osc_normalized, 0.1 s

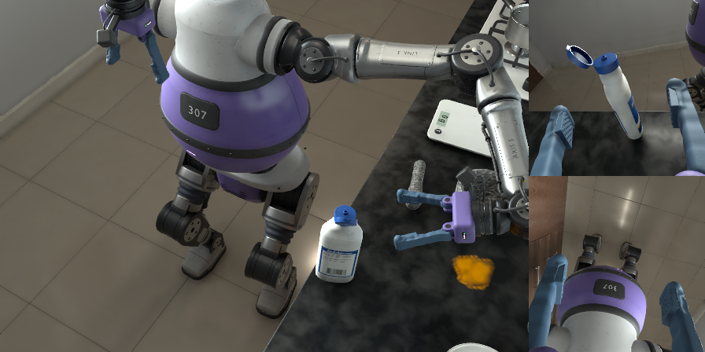R 376 29 372, 0 0 -100, 0 -100 0, 100. L 331 568 204, 30 -91 -29, -95 -30 -6, 100. Camera 1013 657 1019, -59 -33 -74, -49 87 1

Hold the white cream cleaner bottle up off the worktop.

[0.000, 0.000, 0.000, 0.000, 0.000, 0.000, -1.00, 0.002, -0.005, -0.100, -0.020, 0.020, 0.022, -1.00]
